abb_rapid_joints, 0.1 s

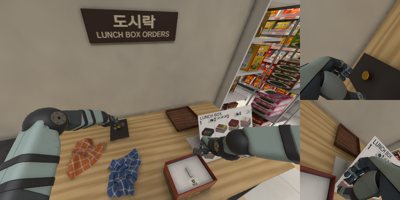R joints 153 28 23 134 39 14 3, 454 -228 205, 0 0 -100, 99 -17 0, 21, tips 13 23 104, 18 57 105, 3 56 105, -11 56 102. L joints 116 20 19 78 20 8 -15, 669 286 114, 12 3 -99, -97 -19 -12, 46, tips 12 -10 105, 18 -69 105, 3 -69 105, -11 -69 102. Torso joints 742. Base. Camera 143 6 695, 83 5 -56, 7 -100 0
T_ROB_R: MoveAbsJ [153.0,28.4,22.6,133.5,39.4,13.9,2.7], vmax, fine, tool0;
T_ROB_R: g_MoveTo 21.1;
T_ROB_R: Set_thumb [12.6,22.5,104.5];
T_ROB_R: Set_index [17.8,56.6,105.3];
T_ROB_R: Set_middle [3.0,55.8,105.0];
T_ROB_R: Set_ring [-10.8,56.4,102.3];
T_ROB_L: MoveAbsJ [116.3,20.3,18.9,78.0,19.6,7.7,-15.5], vmax, fine, tool0;
T_ROB_L: g_MoveTo 45.9;
T_ROB_L: Set_thumb [12.1,-10.4,104.6];
T_ROB_L: Set_index [17.6,-68.7,105.3];
T_ROB_L: Set_middle [2.9,-69.1,105.3];
T_ROB_L: Set_ring [-10.7,-69.4,102.5];
Set_torso [742.4];
Set_base [0.0,0.0,0.0];

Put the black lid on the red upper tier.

T_ROB_R: MoveAbsJ [156.6,38.3,18.0,129.9,32.3,9.5,-23.0], vmax, fine, tool0;
T_ROB_R: Set_thumb [12.5,22.4,104.5];
T_ROB_R: Set_index [17.8,56.5,105.3];
T_ROB_R: Set_ring [-10.8,56.4,102.2];
T_ROB_L: MoveAbsJ [106.7,16.3,20.2,62.7,20.2,4.7,-12.8], vmax, fine, tool0;
T_ROB_L: g_MoveTo 46.1;
T_ROB_L: Set_thumb [12.2,-10.2,104.5];
T_ROB_L: Set_index [17.6,-68.9,105.3];
T_ROB_L: Set_middle [3.0,-69.1,105.3];
T_ROB_L: Set_ring [-10.6,-69.6,102.5];
Set_base [-0.2,-0.2,0.0];
